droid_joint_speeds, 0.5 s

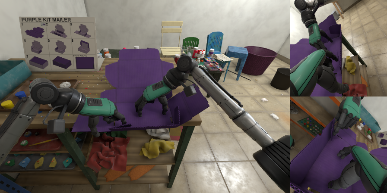R joints 68 22 -42 79 79 -87 -52, 568 -43 817, 0 1 -100, -3 100 1, 80, tips 15 -1 125, 24 94 125, 7 94 125, -10 40 66, -21 39 59. L joints 40 35 -20 117 68 -86 -24, 480 103 834, 3 -8 -100, -38 92 -8, 52, tips 15 -2 124, 15 -93 125, 6 -44 74, -10 -40 66, -21 -39 60. Torso joints 156. Base. Head -2 26. Camera 196 -2 1206, 77 -3 -64, -3 -100 1

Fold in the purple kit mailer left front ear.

[0.00, 0.00, 0.00, 0.00, 0.00, 0.00, 0.00, 0.18, 0.000, 0.000, 0.000, 0.000, 0.000, 0.000, 0.000, 0.000, 0.000, 0.000, 0.000, 0.000, 0.000, 0.000, 0.000, 0.00, 0.00, 0.00, -0.01, 0.00, 0.00, -0.01, 0.47, 0.000, 0.000, 0.000, 0.000, 0.003, 0.002, 0.000, 0.000, 0.000, 0.000, 0.000, 0.000, 0.000, 0.000, 0.000, 0.000, 0.000, 0.000, 0.000, 0.00, 0.00]
